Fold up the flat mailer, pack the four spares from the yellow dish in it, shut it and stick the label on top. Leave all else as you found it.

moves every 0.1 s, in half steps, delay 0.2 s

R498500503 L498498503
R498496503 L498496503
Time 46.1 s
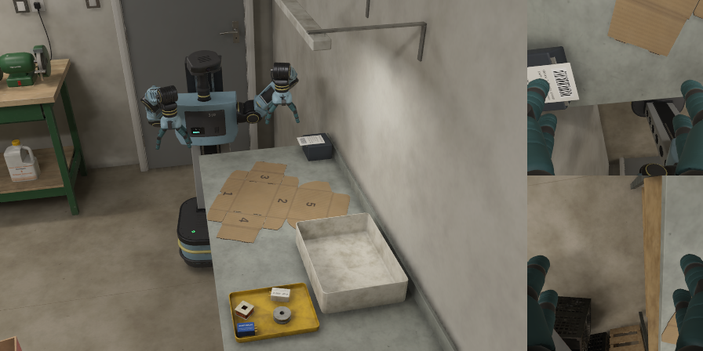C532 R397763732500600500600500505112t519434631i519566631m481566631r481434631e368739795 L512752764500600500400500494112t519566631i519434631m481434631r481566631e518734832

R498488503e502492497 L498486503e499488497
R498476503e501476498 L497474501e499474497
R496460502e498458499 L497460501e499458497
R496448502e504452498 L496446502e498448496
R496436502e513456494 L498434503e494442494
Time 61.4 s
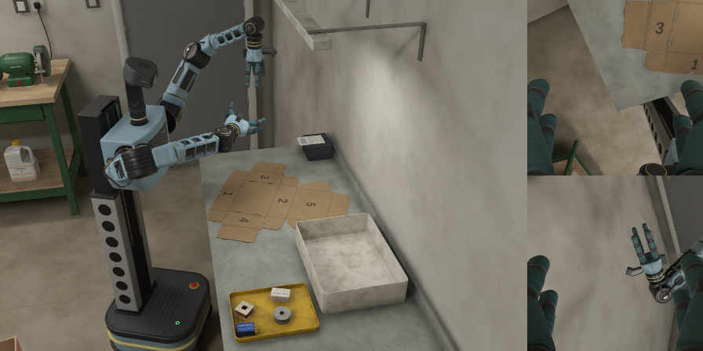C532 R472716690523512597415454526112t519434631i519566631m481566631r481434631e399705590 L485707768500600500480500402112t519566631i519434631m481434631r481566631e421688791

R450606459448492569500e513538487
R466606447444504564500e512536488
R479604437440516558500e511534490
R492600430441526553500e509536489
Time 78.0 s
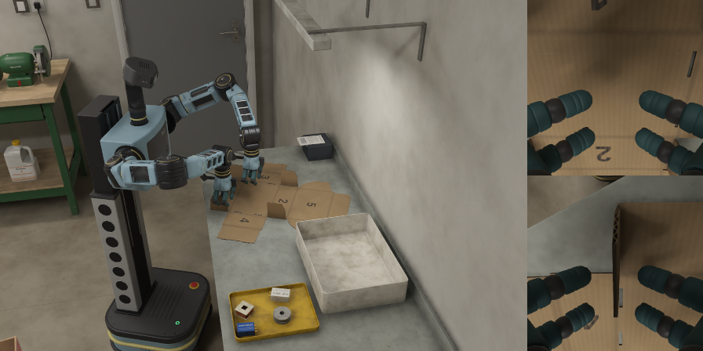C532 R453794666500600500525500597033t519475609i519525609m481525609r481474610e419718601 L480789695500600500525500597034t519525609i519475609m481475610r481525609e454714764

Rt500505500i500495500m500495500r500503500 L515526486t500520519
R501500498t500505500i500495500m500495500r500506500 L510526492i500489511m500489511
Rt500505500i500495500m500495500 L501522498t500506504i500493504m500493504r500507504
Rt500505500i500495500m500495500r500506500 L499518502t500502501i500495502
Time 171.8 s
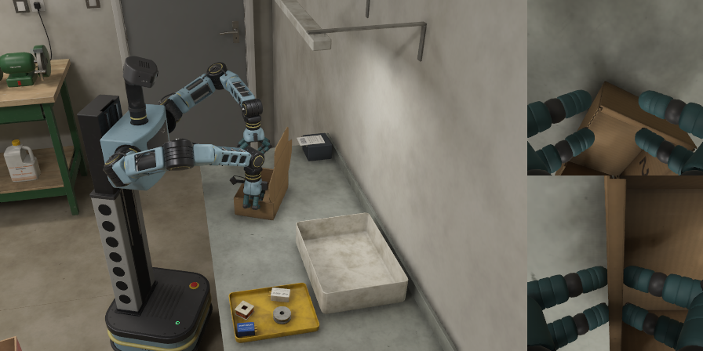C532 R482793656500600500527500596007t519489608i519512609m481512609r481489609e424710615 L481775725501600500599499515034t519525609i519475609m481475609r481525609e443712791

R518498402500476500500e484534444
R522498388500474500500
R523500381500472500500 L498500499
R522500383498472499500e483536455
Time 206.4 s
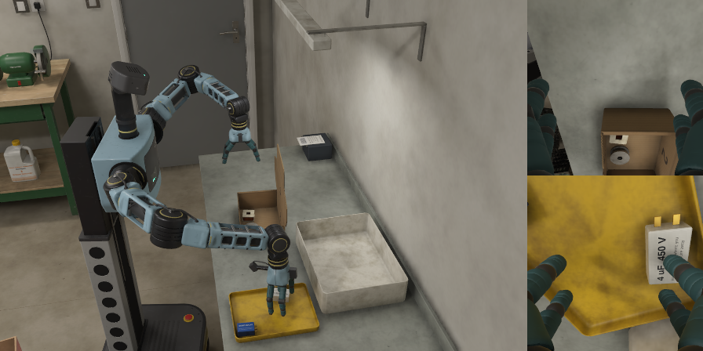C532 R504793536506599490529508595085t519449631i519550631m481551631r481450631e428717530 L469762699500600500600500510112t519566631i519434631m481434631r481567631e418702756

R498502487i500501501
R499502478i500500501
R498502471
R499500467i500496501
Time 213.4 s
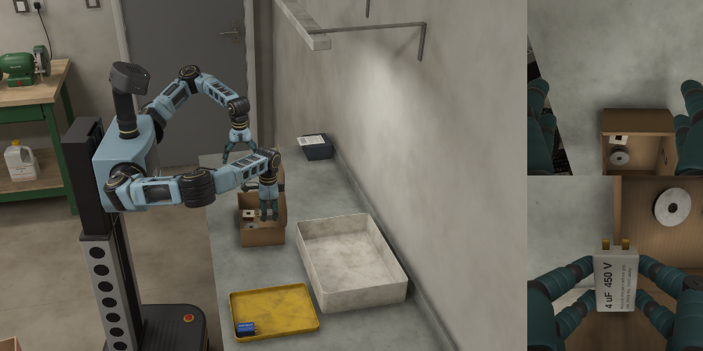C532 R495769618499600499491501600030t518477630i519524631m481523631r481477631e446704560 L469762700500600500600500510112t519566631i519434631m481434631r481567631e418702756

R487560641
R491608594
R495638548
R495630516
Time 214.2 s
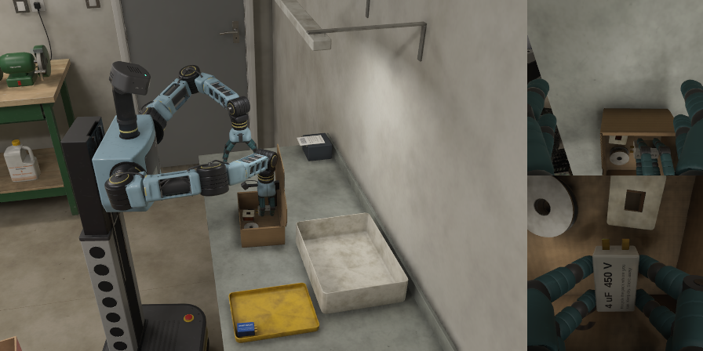C532 R493794652499600500491500600030t518477630i519524631m481523631r481477631e452718590 L470762700500600500600500510112t519566631i519434631m481434631r481567631e418701756

hold
R498502496
hold
hold
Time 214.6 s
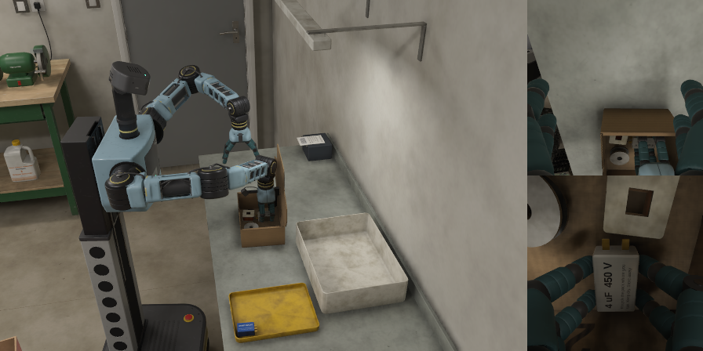C532 R493799652500600500490500600030t518477630i519524631m481523631r481477631e452721591 L469762700500600500600500510112t519566631i519434631m481434631r481567631e418702756

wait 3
R498498496
hold
hold
R499498497
hold
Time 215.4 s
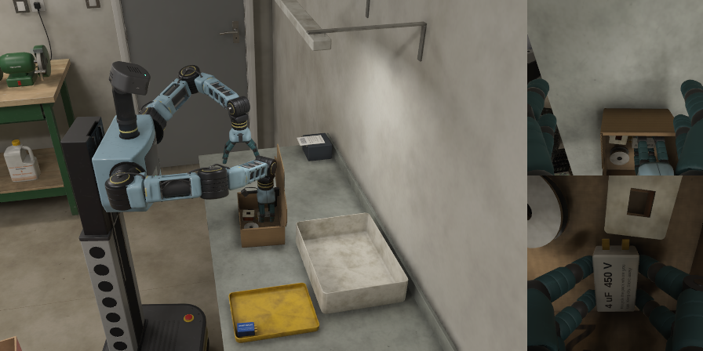C532 R493799651500600500490500600030t518477630i519524631m481523631r481477631e452721590 L469762700500600500600500510112t519566631i519434631m481434631r481567631e418702756

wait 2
Rt500507498i500488496m500488496r500512496
R497496498t500501500i500501500m500501500r500501500
Rt500498500i500502500m500502500r500498500
R498494499t500496500i500504500m500504500r500496500
R498486499t500489500i500509500m500510500r500489500
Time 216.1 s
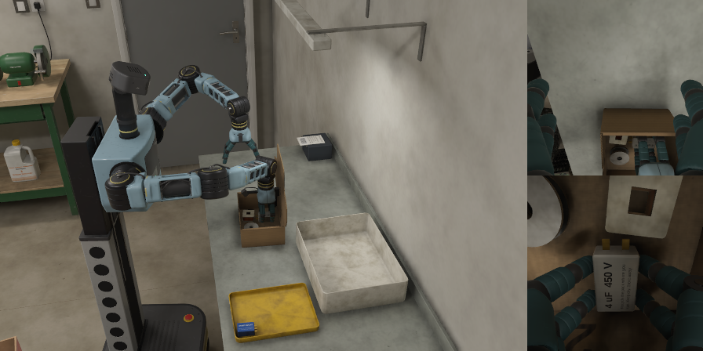C532 R493799651500600500490500600032t518477630i519525631m481524631r481476631e452721590 L469762700500600500600500510112t519566631i519434631m481434631r481567631e418702756

R495466497t500477500i500522500m500522500r500477500
R480420495t500478501i500521500m500521500r500478500
R464376490t500486500e494420466
R454352468t500495500e490408443
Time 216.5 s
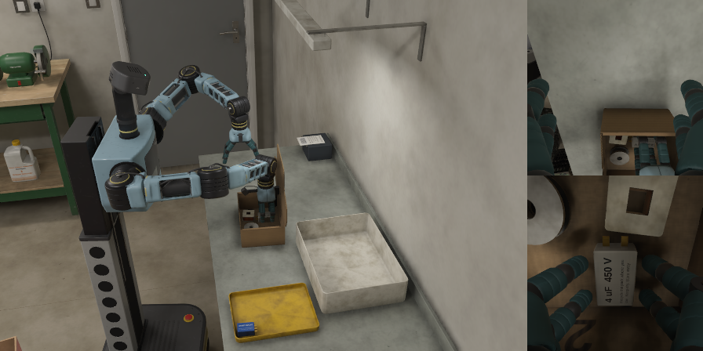C532 R493797652500600500490500600054t518465631i519535631m481535631r481466631e452720590 L469762700500600500600500510112t519566631i519434631m481434631r481567631e418702756

R454360436
R468402388i500501500r500499500
R484448349
R494482325
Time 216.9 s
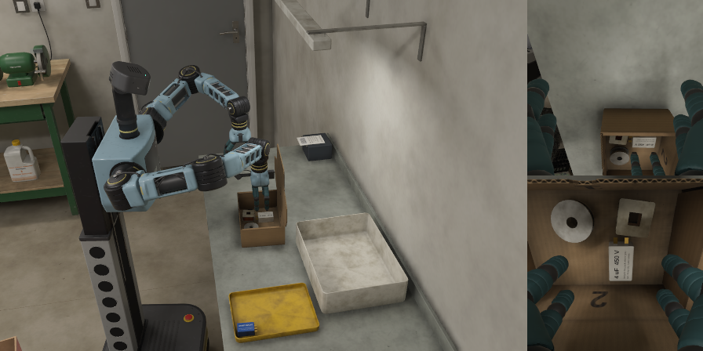C532 R486773646501600500490500600082t518451631i519549631m481549631r481451631e450703576 L469762700500600500600500510112t519566631i519434631m481434631r481567631e418702756

R498496315
R499500313
R499500313
R496502314e423514387
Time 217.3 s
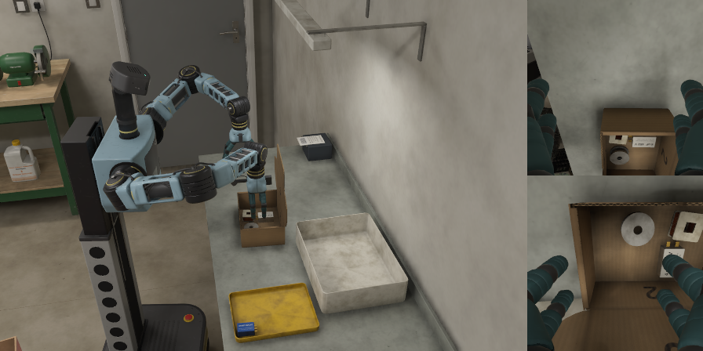C532 R486769621501600501491499600083t518451631i519550631m481549631r481450631e444702557 L470762700500600500600500510112t519566631i519434631m481434631r481567631e418702756

R496506314
R491510314
R489516315497498501500
R483520316
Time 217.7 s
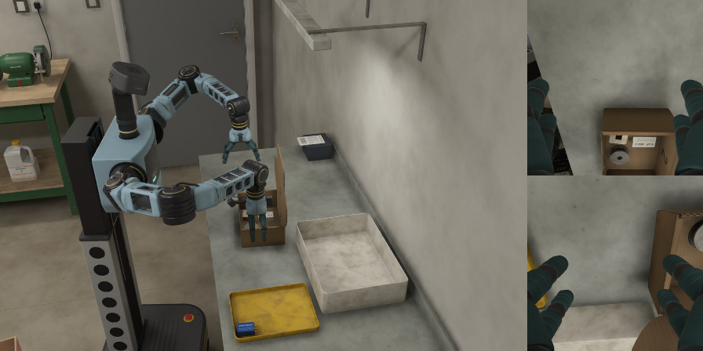C532 R486769587500600501490499600083t518451631i519550631m481549631r481450631e428706532 L469762700500600500600500510112t519566631i519434631m481434631r481567631e418702757

R480522317497496501500
R478524317
R479526316497496501500
R479526316
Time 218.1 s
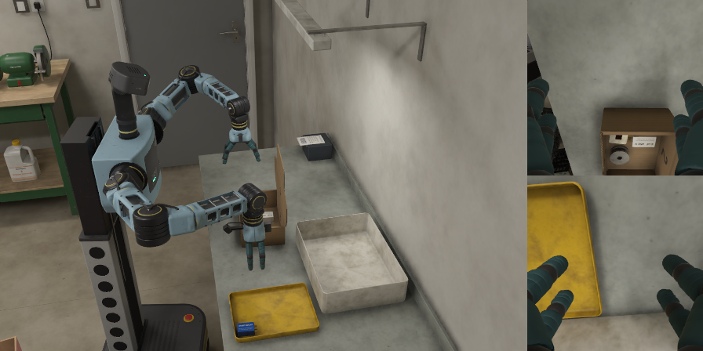C532 R483773556500600501489499599083t518451631i519550631m481549631r481450631e413713521 L469762699500600500600500510112t519566631i519434631m481434631r481567631e418702757

R479526327e455518483
R481518375497498501500
R489510433
hold
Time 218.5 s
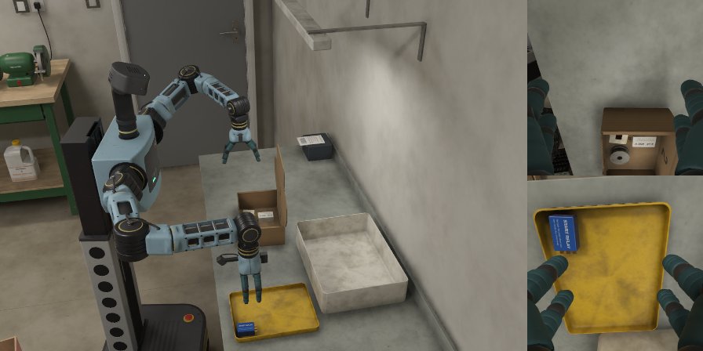C532 R480777527500600501487499599083t518451631i519550631m481549631r481450631e404717517 L469762699500600500600500510112t519566631i519434631m481434631r481567631e418702756

hold
hold
hold
R497498501
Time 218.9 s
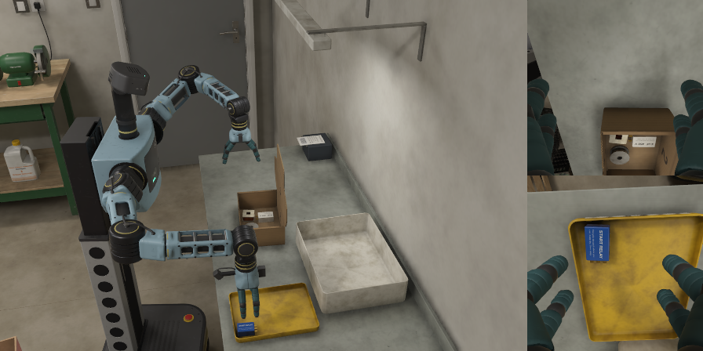C532 R479778521500600501487499599083t518451631i519550631m481549631r481450631e403717517 L469762699500600500600500510112t519566631i519434631m481434631r481567631e418702756

hold
R498498503
hold
hold
hold
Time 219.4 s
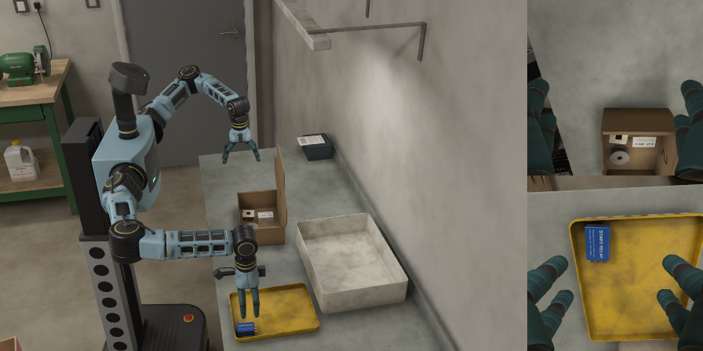C532 R479778521500600500487500599083t518451631i519550631m481549631r481450631e403717517 L469762699500600500600500510112t519566631i519434631m481434631r481567631e418702756

hold
R497544524510500492500
R498586543518500485500
R496592542520500486500
R495564525
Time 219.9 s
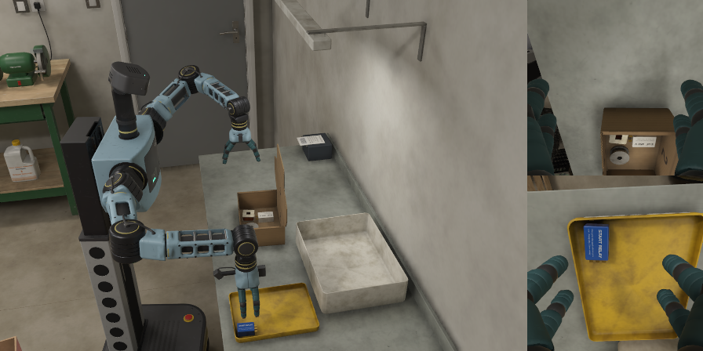C532 R480779522501600501487499599083t518451631i519550631m481549631r481450631e403717517 L469762699500600500600500510112t519566631i519434631m481434631r481567631e418702756

R497534510
R495520504
R498510503
hold
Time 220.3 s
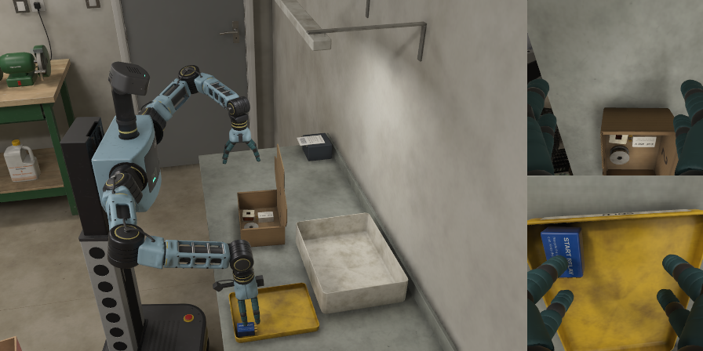C532 R479792528506599510486491599083t518451631i519550631m481549631r481450631e401720516 L469762699500600500600500510112t519566631i519434631m481434631r481567631e418702756

R497502501
hold
hold
R499500502
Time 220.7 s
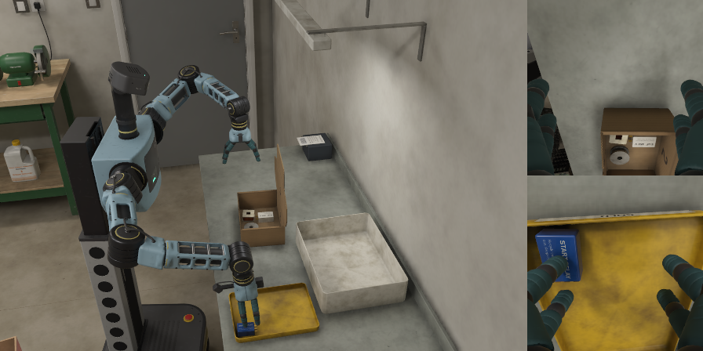C532 R479793528507599509486492599083t518450631i519550631m481549631r481450631e401720516 L469762699500600500600500510112t519566631i519434631m481434631r481567631e418702756

R501500505
R506500510501500498500
R511500516
R516500521
R519500523
R515496518
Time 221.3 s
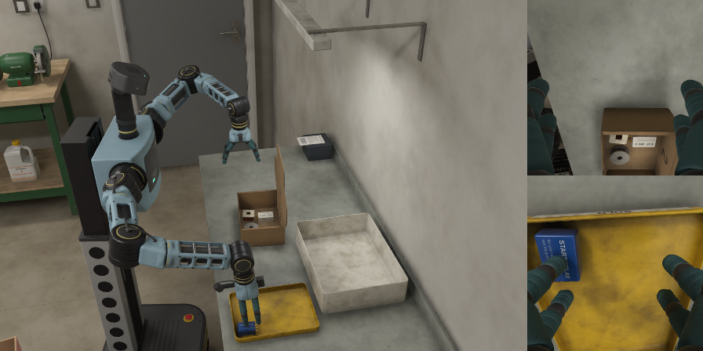C532 R481793529507599509486492599084t519450631i519550631m481549631r481450631e403720517 L469762699500600500600500510112t519566631i519434631m481434631r481567631e418702756

R508490510
R502472504t500501501
R500452496499500502500
R501426463489500507500
